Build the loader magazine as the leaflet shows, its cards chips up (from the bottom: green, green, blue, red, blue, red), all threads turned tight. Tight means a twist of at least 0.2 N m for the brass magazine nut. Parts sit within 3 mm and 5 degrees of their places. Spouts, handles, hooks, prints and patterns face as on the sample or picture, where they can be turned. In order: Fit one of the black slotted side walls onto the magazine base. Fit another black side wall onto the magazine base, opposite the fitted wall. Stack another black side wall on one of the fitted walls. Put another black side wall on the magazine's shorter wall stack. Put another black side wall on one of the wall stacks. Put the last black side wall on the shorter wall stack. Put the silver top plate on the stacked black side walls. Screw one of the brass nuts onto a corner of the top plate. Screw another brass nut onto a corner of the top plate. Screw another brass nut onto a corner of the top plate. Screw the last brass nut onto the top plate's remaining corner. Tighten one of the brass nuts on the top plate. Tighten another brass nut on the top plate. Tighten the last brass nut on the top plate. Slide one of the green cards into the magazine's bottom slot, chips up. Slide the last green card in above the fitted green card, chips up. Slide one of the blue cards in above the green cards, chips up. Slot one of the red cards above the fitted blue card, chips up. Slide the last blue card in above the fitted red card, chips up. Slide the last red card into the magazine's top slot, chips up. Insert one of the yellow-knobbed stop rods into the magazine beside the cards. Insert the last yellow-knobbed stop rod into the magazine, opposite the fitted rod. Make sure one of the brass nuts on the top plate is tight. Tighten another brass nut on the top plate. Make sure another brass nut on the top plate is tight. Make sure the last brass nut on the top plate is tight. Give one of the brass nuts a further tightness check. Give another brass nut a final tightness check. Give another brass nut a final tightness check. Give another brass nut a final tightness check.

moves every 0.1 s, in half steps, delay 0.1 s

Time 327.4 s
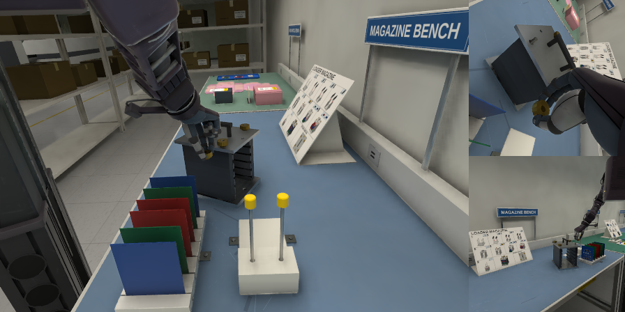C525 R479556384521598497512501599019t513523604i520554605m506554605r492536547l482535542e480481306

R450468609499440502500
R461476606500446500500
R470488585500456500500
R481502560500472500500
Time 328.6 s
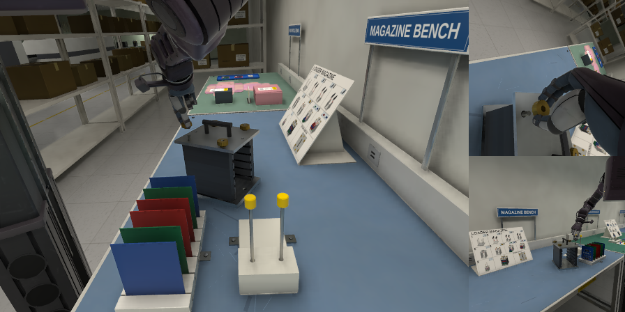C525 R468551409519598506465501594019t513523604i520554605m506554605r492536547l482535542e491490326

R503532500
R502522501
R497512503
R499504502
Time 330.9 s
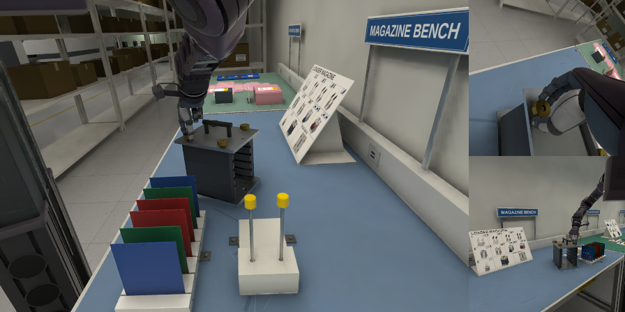C525 R468559409501600500465501594027t513518605i520559606m506558605r492535547l482535543e495488330

Rt500498500i500503500r500499505l500498505
Rl500499503
Rt500501500r500500502
Rr500500502l501500501
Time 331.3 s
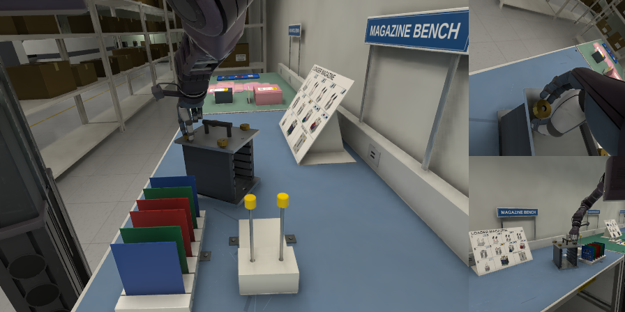C525 R468559409501600500465501594032t513517605i520562606m505562605r492534552l481533547e495488330

hold
Rr500500502l500500501
Rr500500502l500500501
R497500500l500500501
Rr500500502l500500501
Rl500500501
hold
Rl501500501
hold
Rt500505500i499494500m500495500
R500500503
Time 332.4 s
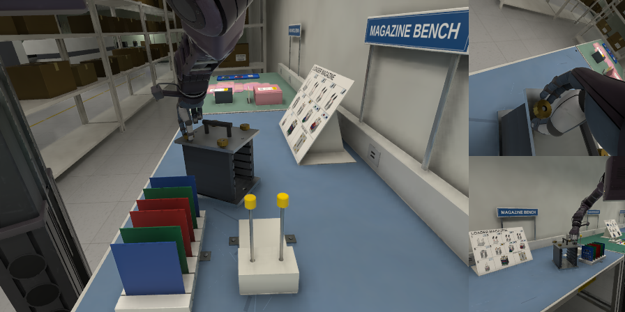C525 R468559409501600500465501594031t513517605i520562606m505562605r492534556l482533550e495488330

Rt500505500i500494500m500495500
Rt500505500i500494500m500495500
R497500503502512501500t499500500i500499500m500495500
R497500503502534501500t500502499i500497499m500499499
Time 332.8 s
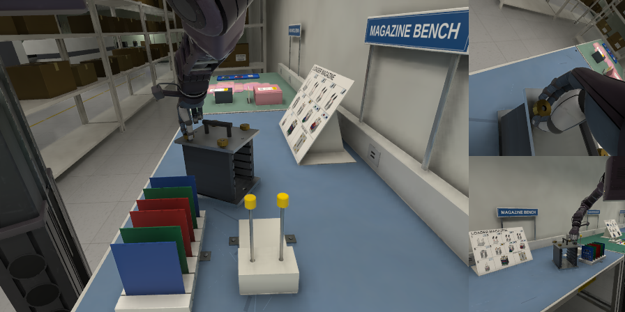C525 R468559409501600500465501594021t513521605i520556606m505556606r492534556l482533550e495489330

R497502500500564500500t500507498i499496499m500499499r500500499
R497500500498596499500t502513497i499494499m500498499r500500497l500500498
R497500500498616499500t503514497m500496499
R499498502501626498500i499493498m500495498e393586493
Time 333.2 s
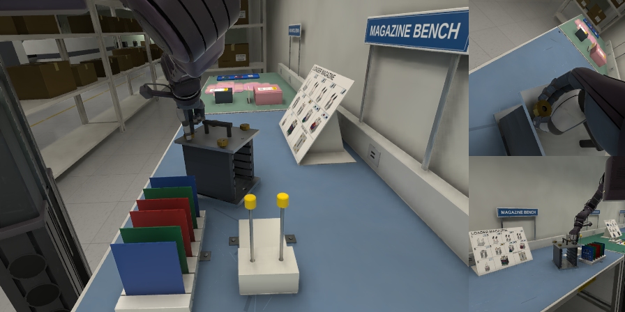C525 R468559409500600499510501600020t511522604i520555606m505556605r492534554l482533549e481500323

R499498502501612498500r500500498l501500498
R500498503501586498500i499492497r500500498
R499500502500562500500r500500498l500500498
R499498504500550500500e442540522
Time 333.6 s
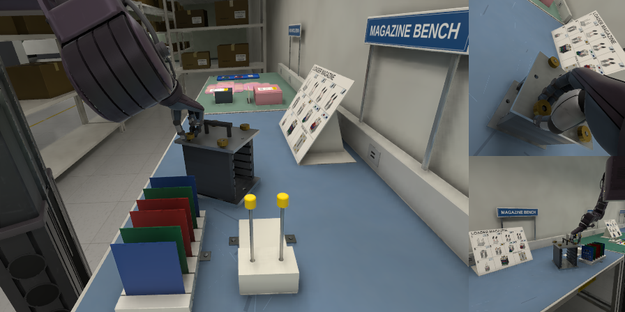C525 R468559409500600500569500573020t512522604i521555606m505555605r492534552l483533546e466512326

R498496509501546498500t504512497r500500498l500500498e381554523
R498496506500546497500e320560531
R497498503498554499500i499495499r500500498l500501498e286552552
R497500500498554499500e314530568
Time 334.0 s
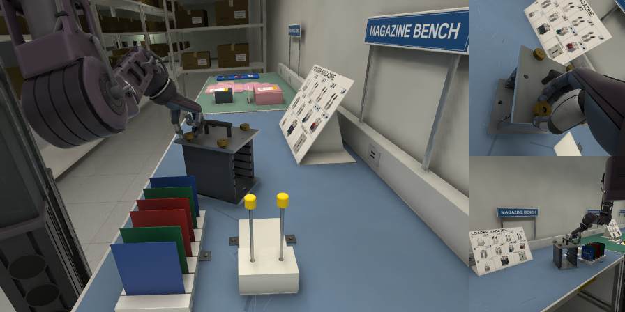C525 R468559409500600501588500548020t512521605i520554605m505555605r492534550l482533544e438522332

R499500502498538499500
Ri498493498r500501499l500501499e450502526
hold
hold
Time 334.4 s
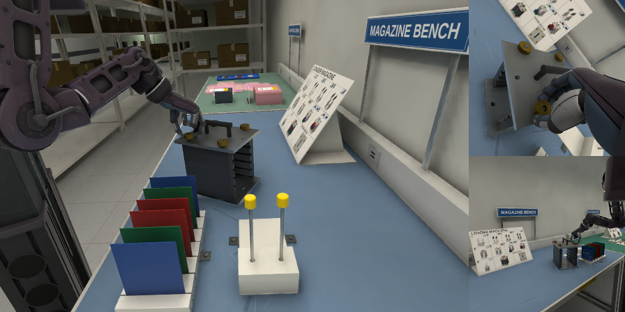C525 R468559409500600500596500528020t513523605i520555606m505556605r492534548l482535543e423523338

R499500502
Rr499501499
Rt501509498i499495499m500497499r500501499
Rt500502500i500498500m500499500r501500500
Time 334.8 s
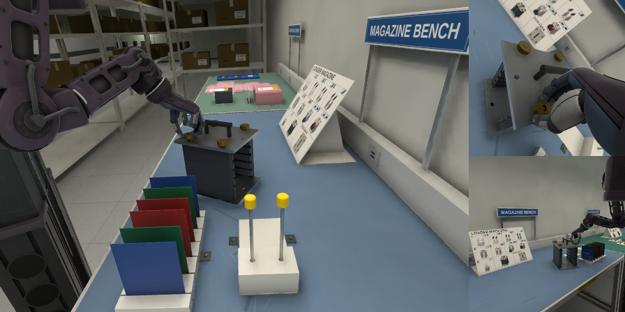C525 R468559409500600500596500529020t514522605i520555606m505555605r492535547l482535543e423523338

Rt500499500i500501500m500501500r500499501
Rt500497500i500503500m500503500
Rt500495500i500506500m500505500
Rt500495500i499506500m500506500r500500502l500499501
Rt499497499i500504499m500503500r500499505l500498504
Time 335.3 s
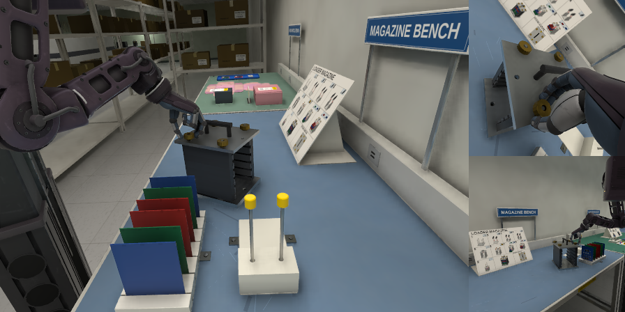C525 R468559409500600500596500529030t514517605i520561606m505561605r492534548l482535543e423523338

Ri500501499l500499503
R500500503500496500500t499500500l501499505
R500500503499476502500r500500502e503496484
R500500503499448502500r500500502l501500503e511490468
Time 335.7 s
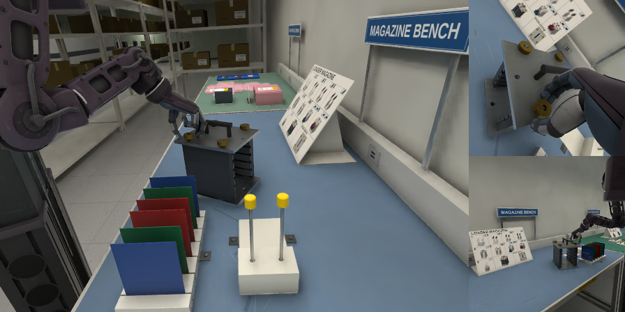C525 R468559409500600500594500533032t513516604i520562605m505562605r492533553l482533548e424523337

R500500503500412500500
R500500503501390498500r500500501l500500501
R502500501500374500500
R502500501499372502500
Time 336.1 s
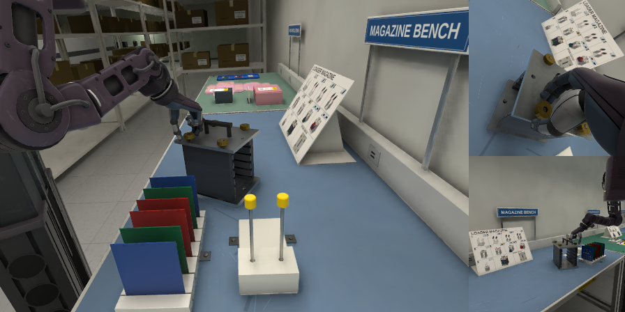C525 R468559409501600500555500584032t513516605i520562605m505562605r492533555l482533550e443518324

R502500501499372502500
R502500501500372503500
R502500501500374503500e641434525
R503498500500374503500
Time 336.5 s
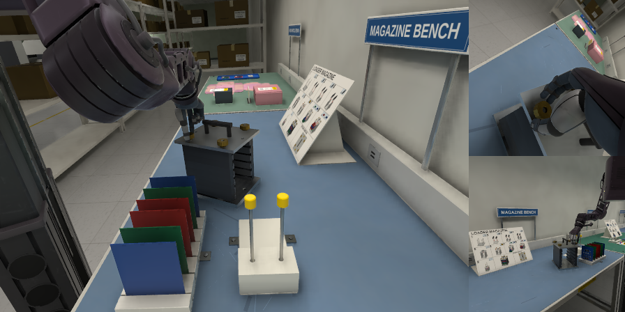C525 R468559409501600499475501597032t513516605i520562605m505562605r492533555l482533550e474505322

R500498500500372503500
R500498500499372502500
R497500503499372502500e567486598
R496498505499372502500e571472612
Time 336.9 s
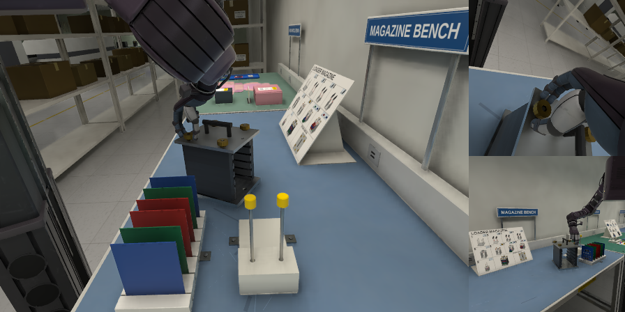C525 R468559409501600500412501548032t513516605i520562605m505562605r492533555l482533550e489500337

R497498503499370502500e577450625
R500498503499370502500e574432638
R502500501498370499500e561424648
R500500500498370499500e542418655
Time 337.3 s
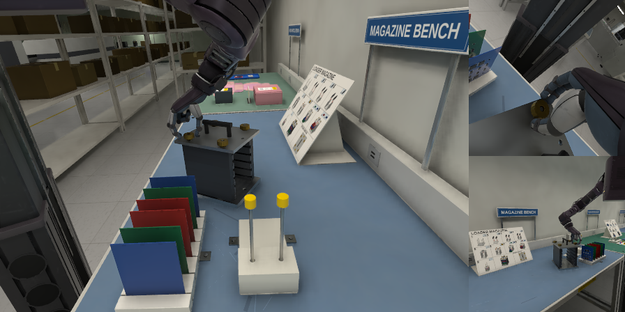C525 R468559410500600501406500467032t513517605i520562605m505562605r492533555l482533550e502490361

R500500497498372499500e521414659
R501498498498370499500e499416659
R501498498497370497500e479434642
R501498498497370497500e464448627
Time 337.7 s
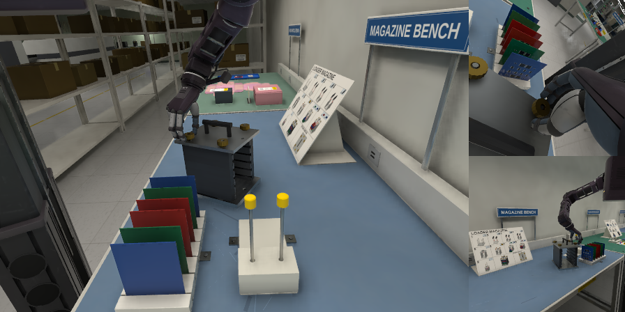C525 R468559409499600501461500408032t513517605i520562605m505562605r492533555l482533550e503475389

R498500499498372499500
R500500500498378499500
R498500499500398500500
R500498500501424498500
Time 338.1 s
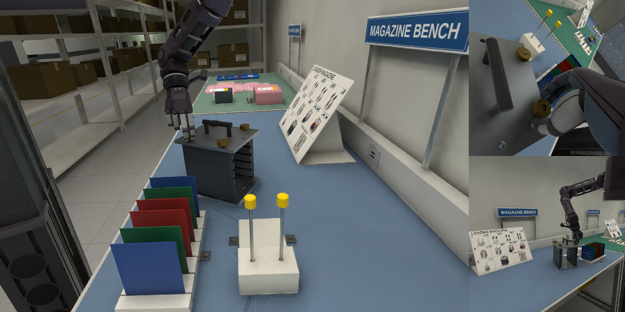C525 R468559409500600500537500407032t513517605i520562605m505562605r492533555l482533550e497470405

R499498502500458500500
hold
hold
hold
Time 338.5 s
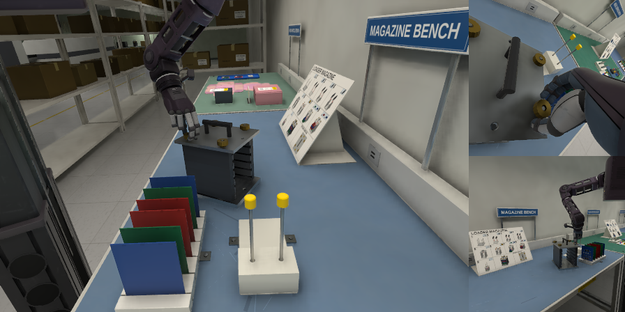C525 R468559409500600499554500416032t513517605i520562605m505562605r492533555l482533550e495470407

R498500499501502498500t500506500i500496500m500495500
hold
R497500497i500496500m500495500
R497500500500504500500t500505500i500496500m500495500
R497500500500522500500t500500499i500496500m500499500
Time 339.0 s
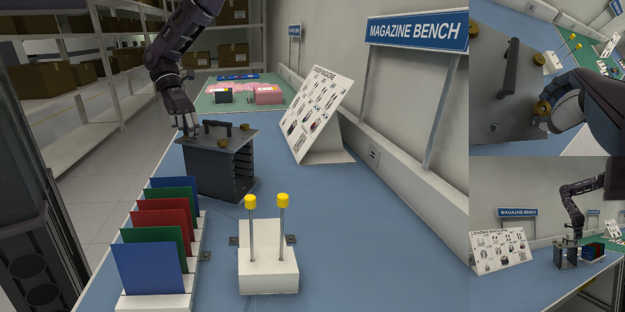C525 R468559409500600500553500415023t513521605i520558605m505557605r492533555l482533550e495470407

R498500499500546500500i500496501
R498500499500580500500t500504499i499500500m500497499e523502467
R499500502500604500500t501510498i499498499m500495498r500501499l500500499
R500500503500618500500t501512498m500495499r500500497l500500498
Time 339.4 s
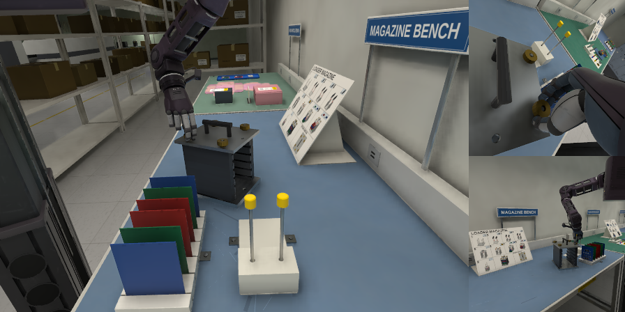C525 R468559409500600500521500402022t512521604i520556606m505555605r492533555l482533550e499471401

R499500502500622500500t502511498i500496499
R500500500500622500500t503511498i499495499m499494498r500500498l501500498e535510415
R498500499501622498500t503512497i499494498m499493497r500500498l501501498
R498500499501622498500r500500498
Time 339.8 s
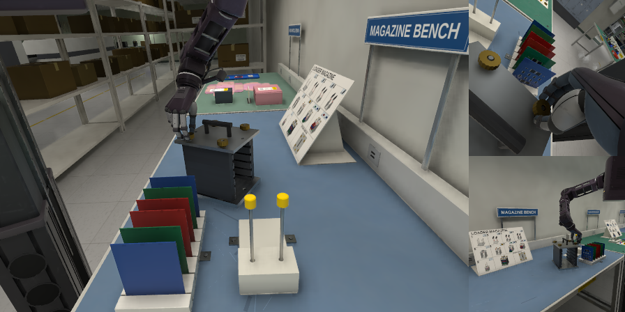C525 R468559409500600500445500416020t511523604i520556605m505555605r492534552l482533547e505473386

R498498499502624501500r500500498l500500498
R498498499502622501500t503512497r500500498l500500498
R498498499502622501500
R497500500500622500500e504498396
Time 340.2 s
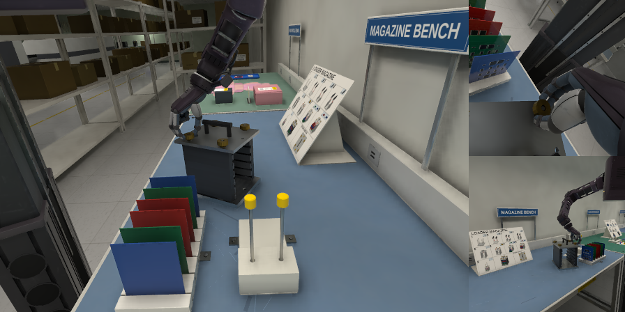C525 R468559409500600500402500481020t512523604i520556605m505555605r492533550l482534545e509475365

R497500500501622498500m500494498r500501498l500501498
R497500500501620498500e487506397
R494498500502618501500e461544376
R494498500503616503500e430578360
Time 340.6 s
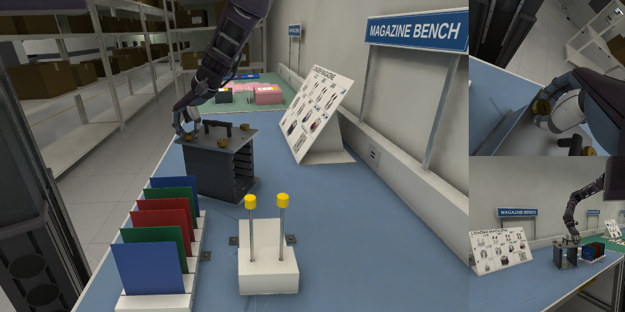C525 R469559409501600499417501556020t512523604i520557605m505555605r492534548l482535543e506477346

R494498500503618500500t503512497r499501500l500501500
R494498500501620498500
R494498500501622498500
R497498500501622498500
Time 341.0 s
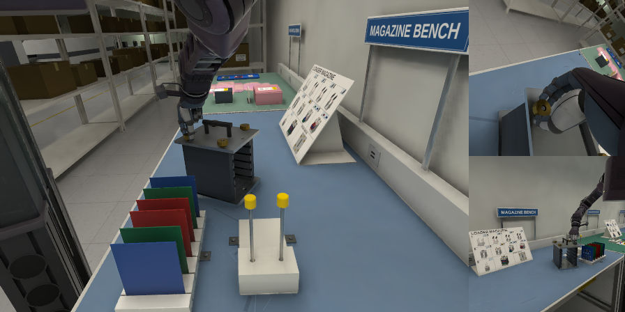C525 R468559409500600499478501598020t512523604i520556605m505555605r491535547l482535543e489494326

R497498500503624497500
R497498503503624497500
R497498503503622497500e387588525
R496496505501606498500e378582536
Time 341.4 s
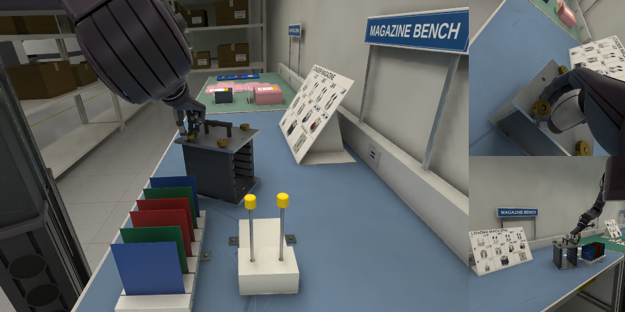C525 R468559409500600500554500584020t512523604i520557605m505555605r491535547l482535543e468510324

R496496507501584498500e329580539
R497498503500552497500e343556527
hold
hold
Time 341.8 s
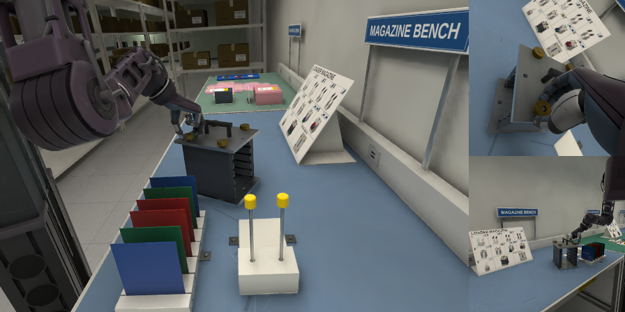C525 R468559409500600501587500549020t512523604i520557605m505555605r491535547l482535543e444520329

hold
R500498503500500500500t502507498i500496499m500496498
Rt500501500i500499500m500499500
Rt500498500i500502500m500502500
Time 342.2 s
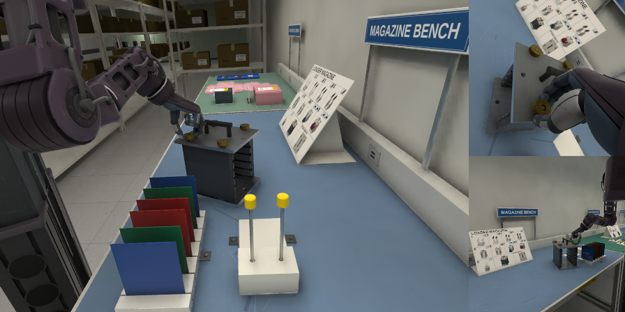C525 R468559409500600500588500548020t513523604i520557605m505555605r491535547l482535543e443520329

Rt500497500i500504500m500504500
Rt500496500i500505500m500505500
Ri500502500
Rt500497500m500503500r500500503l500500502
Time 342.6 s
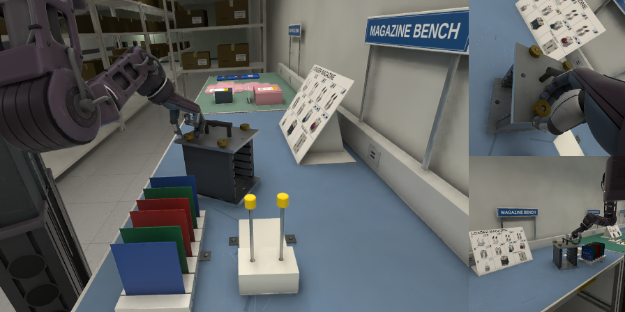C525 R468559409500600500588500548029t512519605i520561605m505560605r491535547l482535543e443521329

Rr500499503l501498504
R499500502500492500500r501498504l500499503e495498493
R499500502500472500500i500501500r500499504l501498504e503490481
R499500502500444500500r500500504l500499503
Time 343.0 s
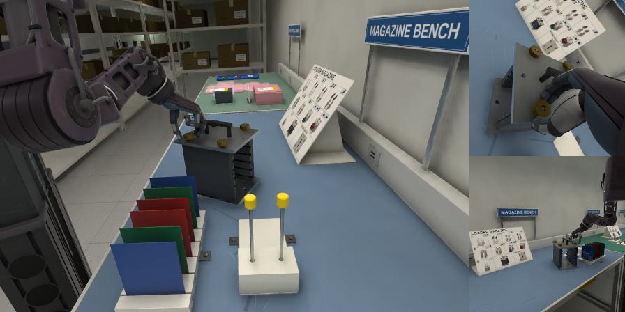C525 R468559409500600500586500551031t512517605i520561605m505562605r492534551l482534546e443520328

R500500503498414499500
R502500501498390499500l500500501
R503500503500380500500r500500501l500500501
R502500501499378502500
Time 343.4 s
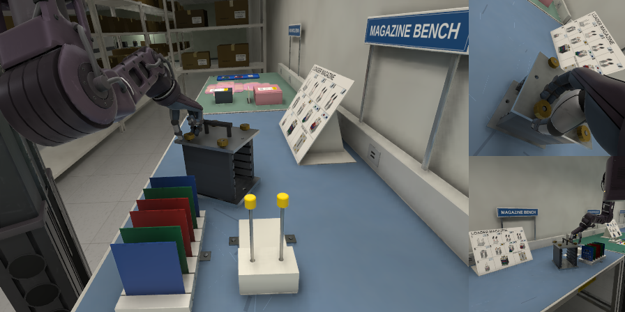C525 R468559409501600500545500589032t512517605i520562605m505562605r492534555l482533549e463510320

R500500503499378502500
R502500501499378502500
R503498500500378503500
R503498500499378502500
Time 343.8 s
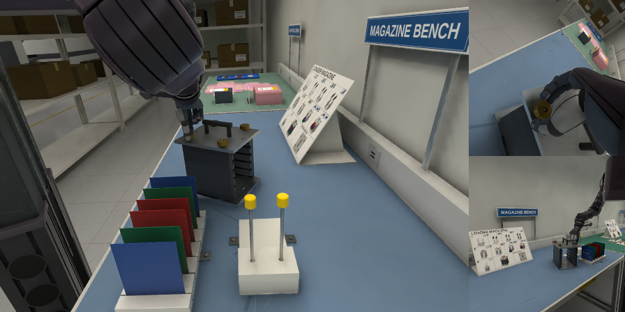C525 R468559409501600500467501594032t512517605i520562605m505562605r492534555l482533550e487496326

R502498501499378502500
R499498504499376502500
R497498503499376502500
R497498503499374502500e535492608
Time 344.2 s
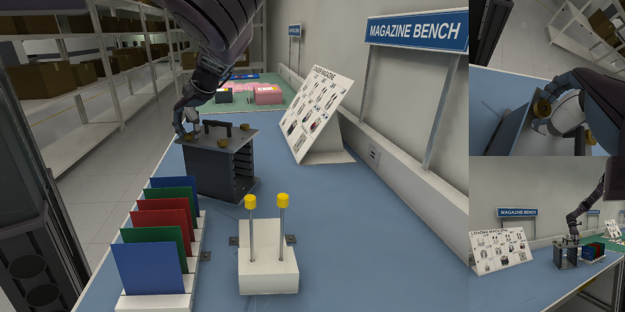C525 R468559409501600500410501544032t512517605i520562605m505562605r492534555l482533550e498492343

R496498502499376502500e540470623
R497498503497376500500e544444640
R499498502498376499500e537426652
R500500500498376499500e519418660
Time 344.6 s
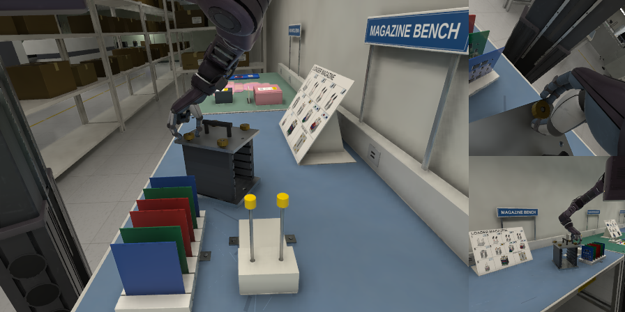C525 R468559409500600501406500466032t512517605i520562605m505562605r492534555l482533550e505484367

R500500500498378499500e499422653
R501498498497378497500e479442639
R501498498497378497500e470462613
R498498499498378499500
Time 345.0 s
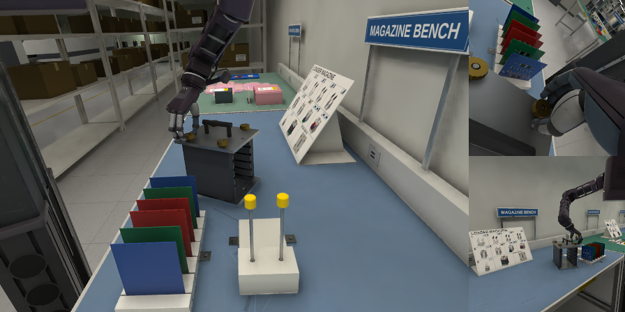C525 R468559409500600501459501409032t512517605i520562605m505562605r492534555l482533550e503473393

R497500500498376499500
R497498500498386499500
R497498500498406499500
R499498502500436500500
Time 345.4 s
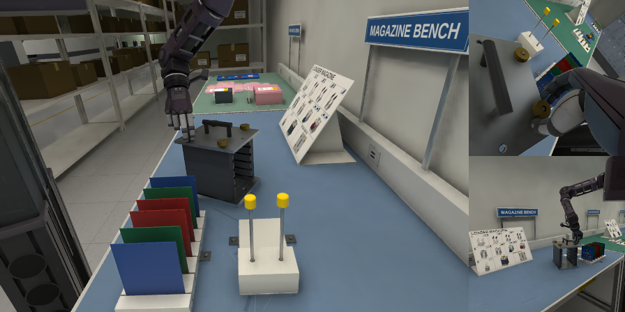C525 R468559409500600500535500406032t512517605i520562605m505562605r492534555l482533550e496470405

R499500502500468500500
hold
hold
R497500500500500500500t500505500i500496500m500495500
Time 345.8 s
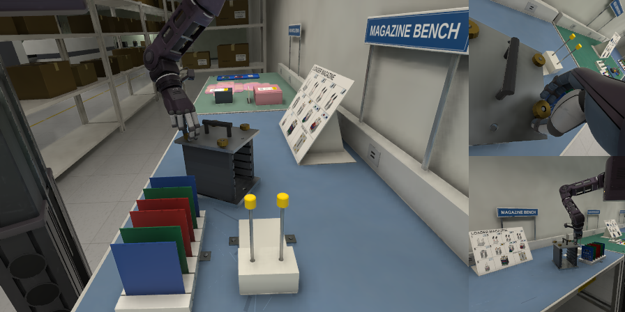C525 R468559409500600500554500416032t512517605i520562605m505562605r492534555l482533550e495470407

hold
Rt500505500i500496500m500495500
R497500500500504500500t500505500i500496500m500495500
R497500500500524500500t501500500i500496500m500495500
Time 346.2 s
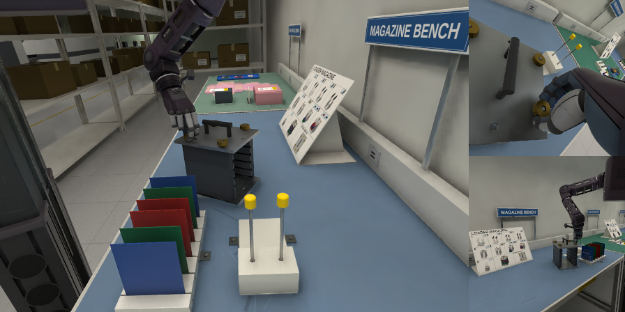C525 R468559409500600500554500416023t512521605i520558605m505557605r492534555l482533550e495470407

R497500500500550500500t500499500i500498501m500499500e513500482
R497500500500584500500t501505499i499499500m500498499
R499500502500608500500t501511497i499497499m500496498r500500498l501500498e530506449
R499500502500624500500t502515496i499496498m500494497
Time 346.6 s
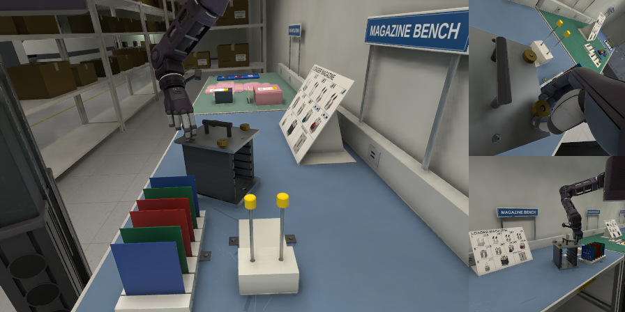C525 R468559409500600500519500402022t512521605i520557606m505555606r492534555l482533550e499471401

R500500500500626500500t502513497i499495498m500495498r500500497
R498500499500626500500i499494498m500494498l501500498
R498498499500626500500r500500498
R498498499501628498500r500500498l500500498
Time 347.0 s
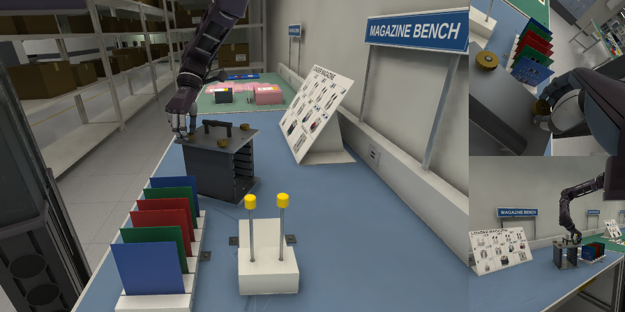C525 R468559409500600500442500419020t511523604i520556605m505555605r492534552l483533547e505474384

R498498499501628498500e523506386
R498500499500628500500r500500498l500500498
R498500499502628501500e508500389
R497500497503628500500t504513497r500500498l500501498
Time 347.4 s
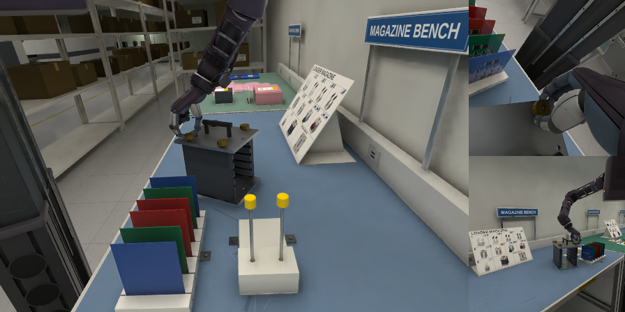C525 R468559409501600499401501490019t511523604i520556605m505555605r492533550l482533545e509475363

R497500497501626498500e492500394
R494500500502624501500e472530382
R492498501502618501500t504512497r500501499l500501499e442566364
R493498499502616501500
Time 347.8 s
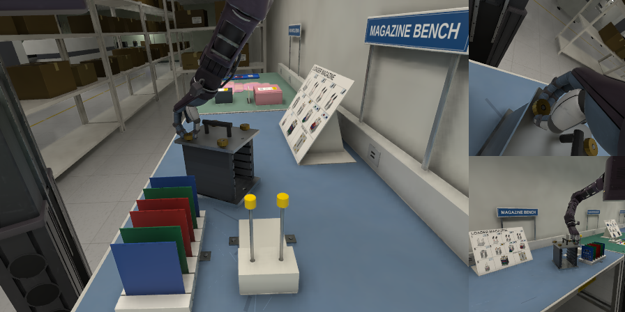C525 R469559409500600499424501565019t512523605i520556605m505555605r492533548l482534544e504480342

R493500499501616498500
R494500500501620498500
R494500500501624498500r500501499
R496500502503628497500
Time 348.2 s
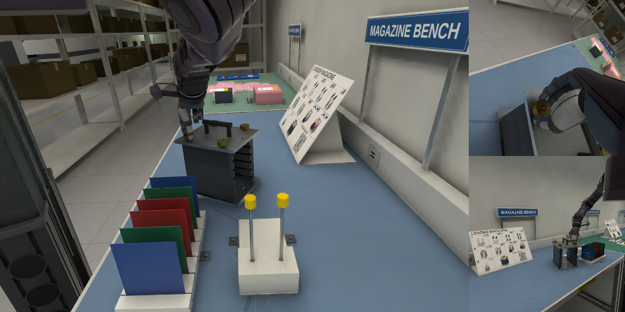C525 R468559409499600499489501599019t512523605i520556605m505555605r492534548l482535543e486496325

R496500502503628497500
R496498502503618497500
R496498502501600498500
R496498507501582498500e388568531
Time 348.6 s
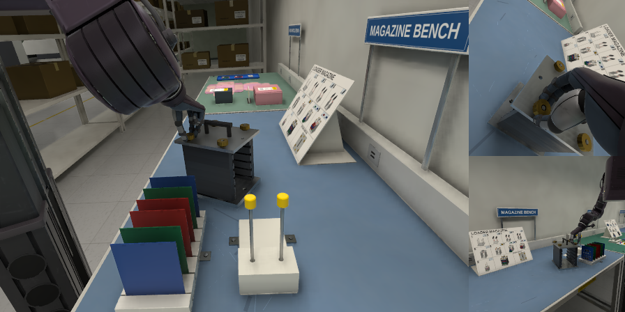C525 R468559409500600500563500578019t512523605i520556605m505555605r492535547l482535543e466512325

R497496510501572498500e319574541
R498498506501570498500e272566559
R497500500498564499500e286542571
R497500500497542497500
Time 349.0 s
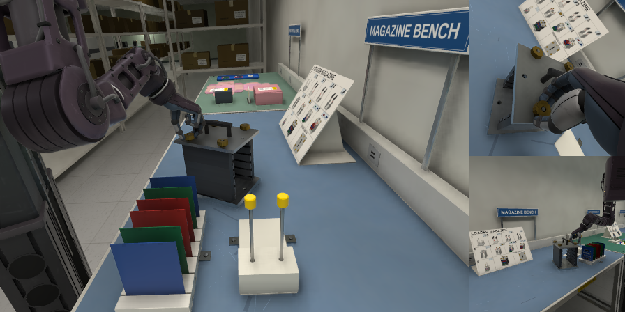C525 R468559409499600502591500540019t512522605i520555605m505555605r492535547l482535543e431523334

R499500502e444502526
hold
hold
Rt502511497i499494499r499501500
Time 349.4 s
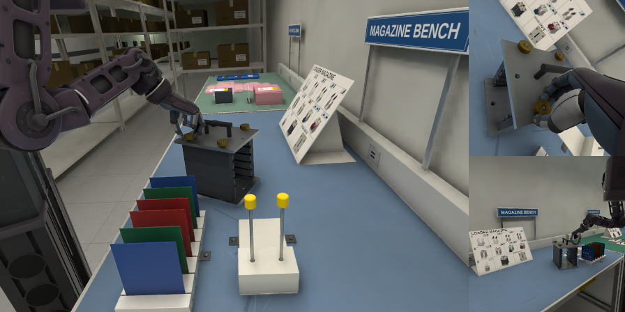C525 R468559409500600500596500529019t513523605i520557605m505555605r492535547l482535543e424523337

Rt500505499i500497500m500497499r500501500
Rt499500500i500500499m500501500r500499500
Rt500498500i500502500m500503500r500499500
Rt500496500i500504500m500505500
Rt500494500i500506501m500506500r500500501l500500501
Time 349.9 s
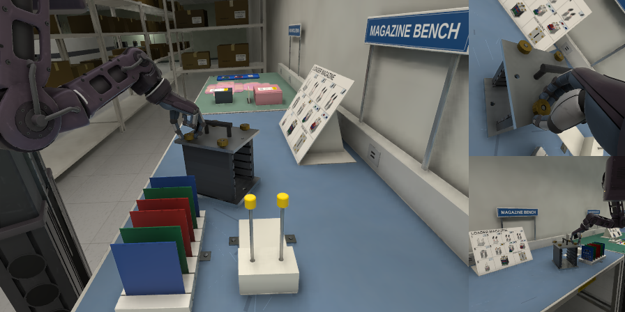C525 R468559409500600500596499529023t513521605i520558605m505558605r492535547l482535543e424523338

Ri500504500m500504500r500499503l500499503
Rt500498500i500501500m500501500r500499506
Rl501499504
R499500502500486500500l500500503e501498490
